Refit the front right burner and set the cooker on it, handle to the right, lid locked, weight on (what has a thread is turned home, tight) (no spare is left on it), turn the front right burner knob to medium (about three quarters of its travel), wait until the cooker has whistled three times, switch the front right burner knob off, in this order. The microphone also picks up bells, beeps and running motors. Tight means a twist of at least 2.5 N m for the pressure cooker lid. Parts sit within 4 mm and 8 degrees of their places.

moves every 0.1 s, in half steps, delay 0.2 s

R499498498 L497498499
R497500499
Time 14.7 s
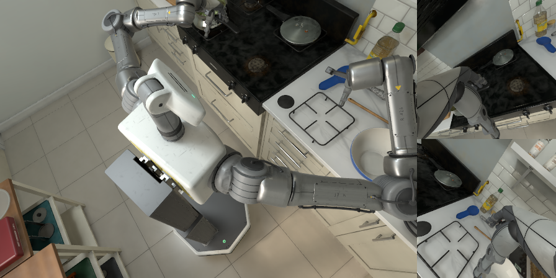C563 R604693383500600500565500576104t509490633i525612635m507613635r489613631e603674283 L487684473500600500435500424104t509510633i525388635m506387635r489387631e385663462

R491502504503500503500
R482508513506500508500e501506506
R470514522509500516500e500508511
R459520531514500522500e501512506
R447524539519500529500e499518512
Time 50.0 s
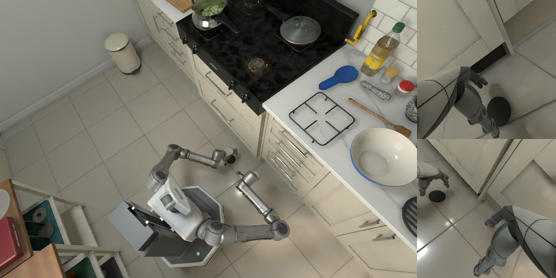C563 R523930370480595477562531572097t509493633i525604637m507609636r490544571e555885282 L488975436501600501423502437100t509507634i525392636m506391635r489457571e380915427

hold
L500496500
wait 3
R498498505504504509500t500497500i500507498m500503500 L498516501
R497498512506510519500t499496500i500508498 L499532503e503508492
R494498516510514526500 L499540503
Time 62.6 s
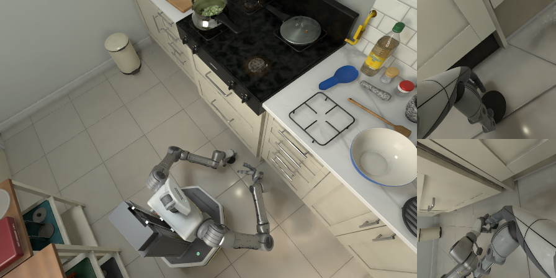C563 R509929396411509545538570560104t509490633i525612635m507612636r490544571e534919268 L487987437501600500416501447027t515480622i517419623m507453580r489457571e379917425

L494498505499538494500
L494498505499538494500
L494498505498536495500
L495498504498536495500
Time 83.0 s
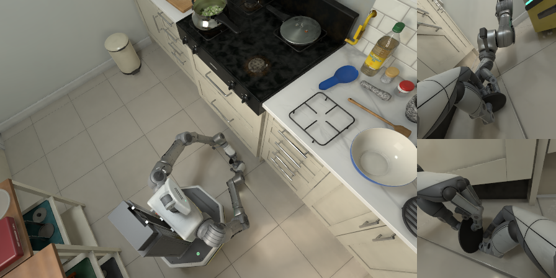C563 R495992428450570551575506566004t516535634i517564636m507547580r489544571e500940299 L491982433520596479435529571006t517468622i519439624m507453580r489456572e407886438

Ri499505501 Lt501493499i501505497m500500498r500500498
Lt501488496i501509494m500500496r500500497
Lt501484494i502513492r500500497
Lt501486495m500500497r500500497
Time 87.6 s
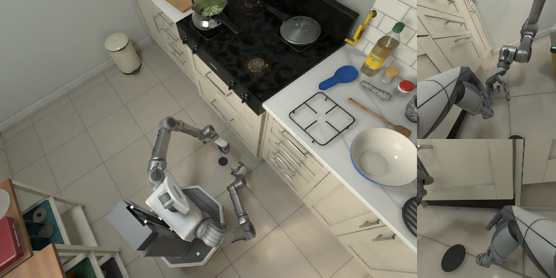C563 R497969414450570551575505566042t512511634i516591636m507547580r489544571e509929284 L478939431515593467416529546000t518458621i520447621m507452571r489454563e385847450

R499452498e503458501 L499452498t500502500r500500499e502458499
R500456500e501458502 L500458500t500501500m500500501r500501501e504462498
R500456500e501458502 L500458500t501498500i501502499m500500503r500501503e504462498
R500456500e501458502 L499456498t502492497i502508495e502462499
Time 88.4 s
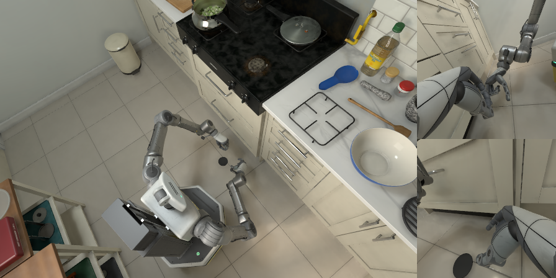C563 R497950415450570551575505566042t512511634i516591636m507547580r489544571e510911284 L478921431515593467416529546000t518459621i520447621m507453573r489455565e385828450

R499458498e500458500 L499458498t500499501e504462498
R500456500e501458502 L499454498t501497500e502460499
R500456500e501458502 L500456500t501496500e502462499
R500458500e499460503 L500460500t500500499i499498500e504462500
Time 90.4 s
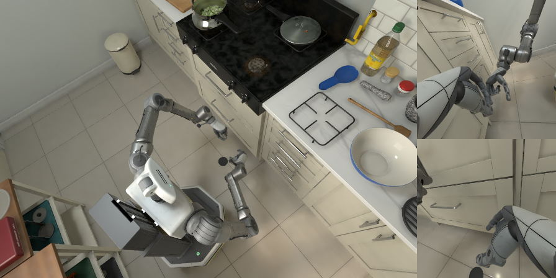C563 R497905414450570551575506566042t512511634i516591636m507547580r489544571e510865284 L478876431515593467416529546000t519456621i521442623m507452568r489454561e385783450

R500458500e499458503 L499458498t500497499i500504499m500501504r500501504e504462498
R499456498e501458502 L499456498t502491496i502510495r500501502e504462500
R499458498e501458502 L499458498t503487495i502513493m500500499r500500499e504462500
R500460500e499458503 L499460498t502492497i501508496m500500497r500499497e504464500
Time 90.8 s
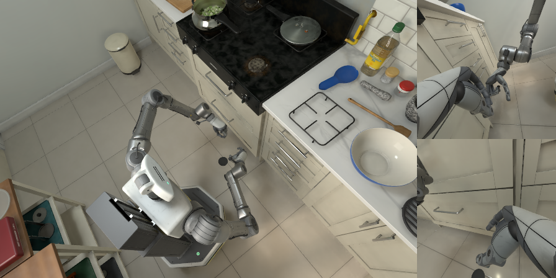C563 R497895414450570551575505566042t512511634i516591636m507547580r489544571e510856284 L478866431515593467416529546000t519455621i522444622m507453572r489455564e385774450

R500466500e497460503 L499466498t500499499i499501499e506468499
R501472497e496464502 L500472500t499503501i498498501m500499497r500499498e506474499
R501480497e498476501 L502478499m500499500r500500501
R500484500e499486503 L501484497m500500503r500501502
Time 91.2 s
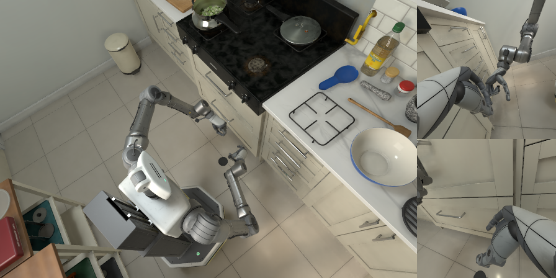C563 R497889414450570551575506566042t512511634i516591636m507547580r489544571e509848284 L478860431515593467416529546000t519456621i521443622m507452569r489454561e385766450

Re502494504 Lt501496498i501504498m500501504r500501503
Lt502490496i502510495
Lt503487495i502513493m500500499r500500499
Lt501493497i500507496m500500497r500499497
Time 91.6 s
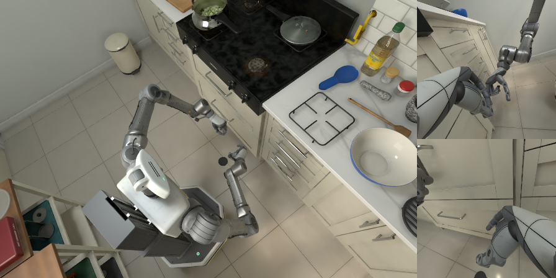C563 R497887415450570551575506566042t512511634i516591636m507547580r489544571e509846284 L478858431515593467416529546000t519455621i521444622m507453572r489455564e385764450

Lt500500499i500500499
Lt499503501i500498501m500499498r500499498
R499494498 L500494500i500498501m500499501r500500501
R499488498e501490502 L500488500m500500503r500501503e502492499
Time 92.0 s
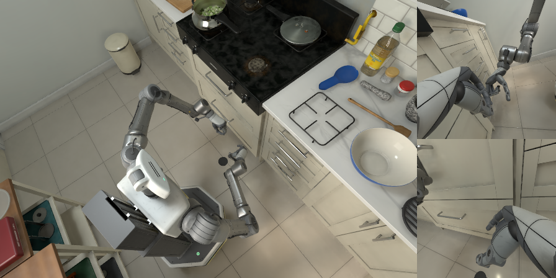C563 R497887415450570551575505566042t512511634i516591636m507547580r489544571e509846284 L478858431515593467416529546000t519457621i520442622m507452569r489454560e385764450

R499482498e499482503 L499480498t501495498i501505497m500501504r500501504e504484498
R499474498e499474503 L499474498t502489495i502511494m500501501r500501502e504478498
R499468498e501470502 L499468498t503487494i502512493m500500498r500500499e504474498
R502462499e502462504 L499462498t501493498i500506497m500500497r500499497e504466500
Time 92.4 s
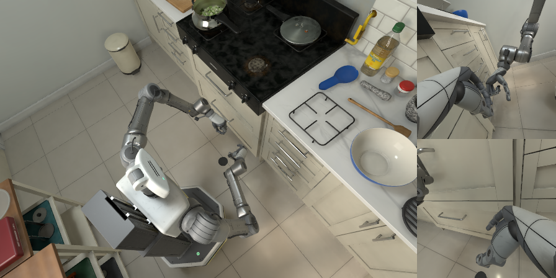C563 R497884414450570551575505566042t512511634i516591636m507547580r489544571e509843284 L478855431515593467416529546000t519456620i521444621m507453572r489455564e385761450

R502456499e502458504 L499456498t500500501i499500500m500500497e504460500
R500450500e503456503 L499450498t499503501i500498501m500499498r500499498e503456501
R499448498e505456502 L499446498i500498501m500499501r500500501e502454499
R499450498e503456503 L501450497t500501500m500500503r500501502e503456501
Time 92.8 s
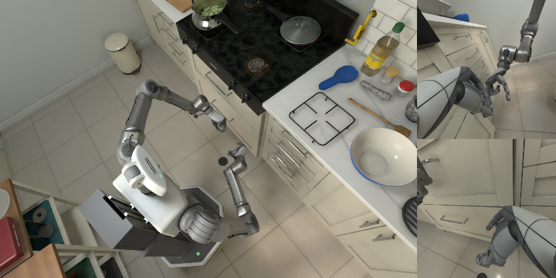C563 R497875415450570551575505566042t512511634i516591636m507547580r489544571e509834284 L478845431515593467416529546000t519457621i520443622m507452568r489454561e385752450

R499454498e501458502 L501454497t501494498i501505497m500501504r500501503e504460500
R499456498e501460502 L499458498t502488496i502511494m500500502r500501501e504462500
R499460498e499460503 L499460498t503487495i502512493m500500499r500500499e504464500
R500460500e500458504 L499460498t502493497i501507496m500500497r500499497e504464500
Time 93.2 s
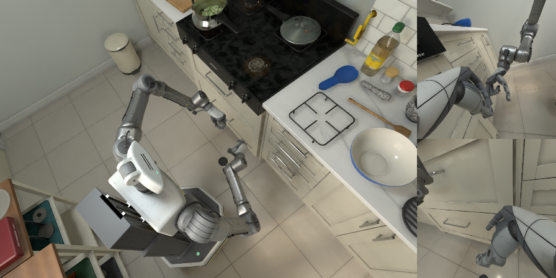C563 R497865414450570551575505566042t512511634i516591636m507547580r489544571e510825283 L478835431515593468416529546000t519455621i521444622m507452572r489455564e385742450

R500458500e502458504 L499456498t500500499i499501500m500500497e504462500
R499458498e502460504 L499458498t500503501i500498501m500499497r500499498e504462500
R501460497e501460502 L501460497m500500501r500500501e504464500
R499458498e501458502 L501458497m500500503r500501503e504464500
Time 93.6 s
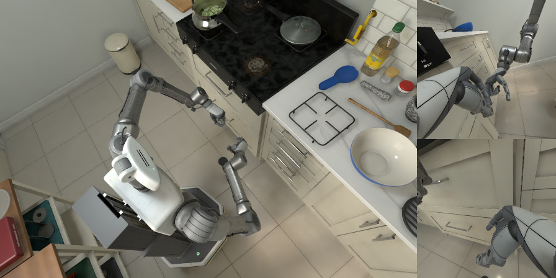C563 R497856415450570551575505566042t512511634i516591636m507547580r489544571e510816284 L478827431515593467416529546000t519457621i520443622m507452568r489454561e385733450

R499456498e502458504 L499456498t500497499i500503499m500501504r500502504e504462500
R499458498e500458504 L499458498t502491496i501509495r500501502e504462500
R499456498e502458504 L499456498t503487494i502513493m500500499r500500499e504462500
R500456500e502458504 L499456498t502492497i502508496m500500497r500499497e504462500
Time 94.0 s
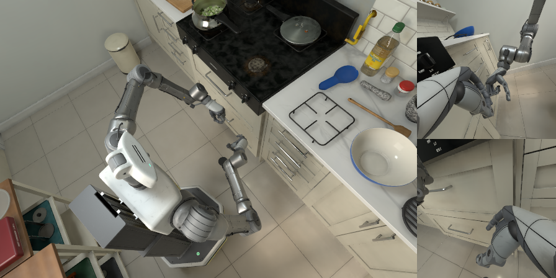C563 R497847414450570551575505566042t512511634i516591636m507547580r489544571e510807283 L478818431515593467416529546000t519456621i520444622m507453572r489455564e385725450

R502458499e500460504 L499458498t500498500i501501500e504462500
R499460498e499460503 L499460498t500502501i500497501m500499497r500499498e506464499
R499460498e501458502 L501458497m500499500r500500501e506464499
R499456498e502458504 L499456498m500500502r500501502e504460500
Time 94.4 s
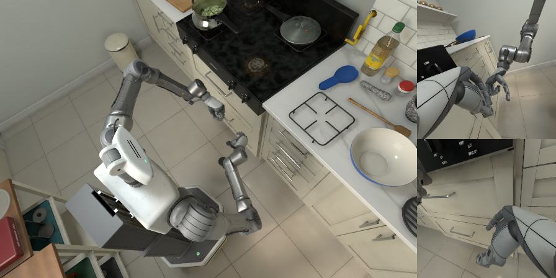C563 R497837415450570551575506566042t512511634i516591636m507547580r489544571e509798284 L478808431515593467416529546000t519457621i521442623m507452568r489454561e385716450

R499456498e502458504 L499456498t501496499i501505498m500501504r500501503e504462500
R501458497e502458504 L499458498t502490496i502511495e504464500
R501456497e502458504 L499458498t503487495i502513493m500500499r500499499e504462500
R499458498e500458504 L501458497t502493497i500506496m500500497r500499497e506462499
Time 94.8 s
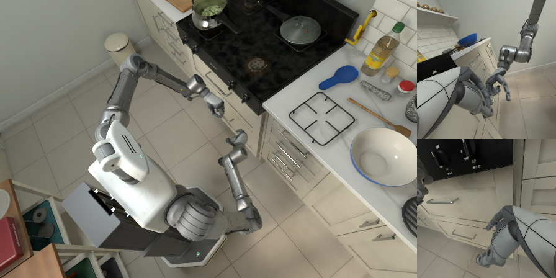C563 R497829415450570551575505566042t512511634i516591636m507547580r489544571e510789283 L478800431515593467416529546000t519456621i522444622m507453572r489455564e385707450

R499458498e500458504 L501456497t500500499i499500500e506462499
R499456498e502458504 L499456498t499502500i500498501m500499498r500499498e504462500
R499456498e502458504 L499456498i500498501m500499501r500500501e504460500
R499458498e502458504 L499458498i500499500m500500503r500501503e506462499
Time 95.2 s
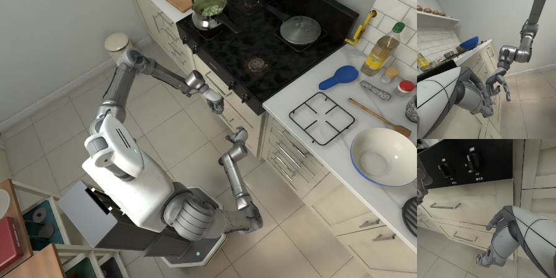C563 R497819415450570551575505566042t512511634i516591636m507547580r489544571e509780283 L478790431515593467416529546000t518457621i520443623m507452568r489454561e385698450

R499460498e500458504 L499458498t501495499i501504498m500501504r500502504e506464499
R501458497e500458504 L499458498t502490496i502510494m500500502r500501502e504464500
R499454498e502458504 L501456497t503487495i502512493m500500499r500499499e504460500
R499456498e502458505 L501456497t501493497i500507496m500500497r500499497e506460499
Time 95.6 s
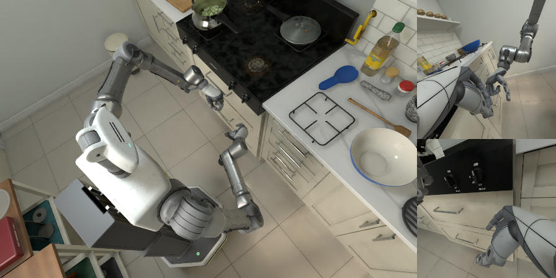C563 R497811415450570551575506566042t512511634i516591636m507547580r489544571e509771283 L478782431515593467416529546000t519456621i522444622m507453572r489455564e385689450

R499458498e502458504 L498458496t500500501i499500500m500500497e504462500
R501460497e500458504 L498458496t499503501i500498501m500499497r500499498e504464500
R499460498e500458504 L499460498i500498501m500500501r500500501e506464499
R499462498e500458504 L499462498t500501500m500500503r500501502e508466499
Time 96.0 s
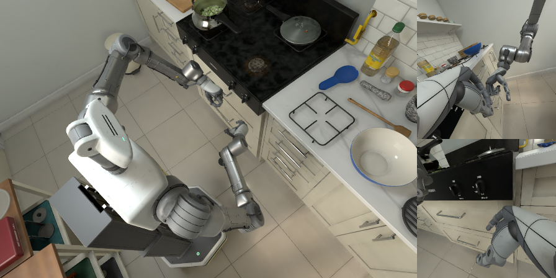C563 R497802415450570551575505566042t512511634i516591636m507547580r489544571e509762283 L478773431515593467416529546000t519457621i520443622m507452569r489454561e385680450

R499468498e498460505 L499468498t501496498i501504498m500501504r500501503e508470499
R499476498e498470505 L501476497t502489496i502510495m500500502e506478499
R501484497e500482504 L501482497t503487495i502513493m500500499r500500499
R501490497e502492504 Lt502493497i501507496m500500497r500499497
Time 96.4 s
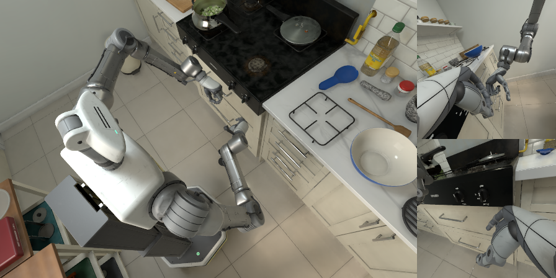C563 R497796415450570551575505566042t512511634i516591636m507547580r489544571e509754283 L478767431515593467416529546000t519456620i521444622m507453572r489455564e385673450

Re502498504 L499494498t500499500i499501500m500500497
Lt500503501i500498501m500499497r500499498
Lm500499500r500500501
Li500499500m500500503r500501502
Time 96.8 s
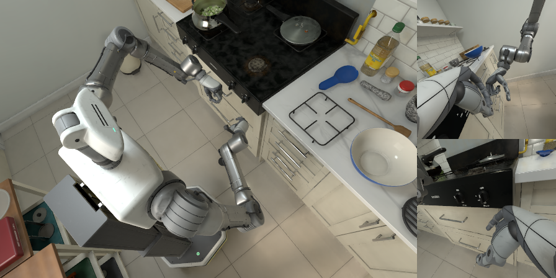C563 R497795414450570551575506566042t512511634i516591636m507547580r489544571e509754283 L478766431515593467416529546000t519456621i520443623m507452569r489454561e385672450

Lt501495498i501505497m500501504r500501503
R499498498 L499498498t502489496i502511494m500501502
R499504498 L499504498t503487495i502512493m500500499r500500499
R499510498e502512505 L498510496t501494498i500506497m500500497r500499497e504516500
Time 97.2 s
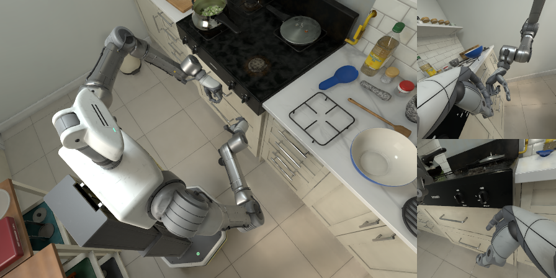C563 R497795415450570551575505566042t512511634i516591636m507547580r489544571e509754283 L478766432515593467416529546000t519456621i522444622m507453572r489455564e385672450

R499518498e504522505 L498518496t500501500i499499500m500500497e504524500
R499524498e504528505 L499524498t499503501i500498501m500499498e504530500
R502530499e502532505 L502530499m500500501r500500501e504536500
R501538497e502538504 L501538497m500500503r500501503e506542499
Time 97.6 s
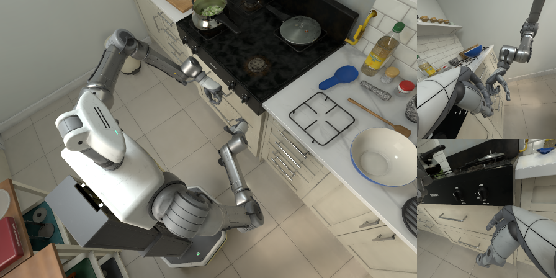C563 R497799415450570551575506566042t512511634i516591636m507547580r489544571e509758283 L478770431515593467416529546000t519457621i520443622m507452569r489454561e385676450

R499544498e500542504 L498544496t501494498i501505497m500501504r500501503e506548499
R499548498e497544503 L498548496t502488495i502511494m500500501e506552499
R499548498e497544503 L499548498t502487495i502512493m500499499r500500499e506552499
R499542498e500542504 L499542498t501493497i501507496m500500497r500499497e504546500
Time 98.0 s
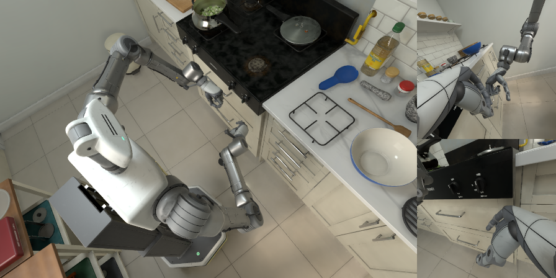C563 R497811415450570551575505566042t512511634i516591636m507547580r489544571e508767284 L478781431515593467416529546000t519455620i521444622m507452572r489455564e385686450

R499540498e500540504 L499540498t500499500i500501500m500500497e504544500
R499538498e500540504 L499538498t499503501i499498501m500499497r500499498e504544500
R499536498e502540504 L500536496i499498501m500500501r500500501e504542500
R499536498e503540503 L501536497m500500503r500501502e504542500
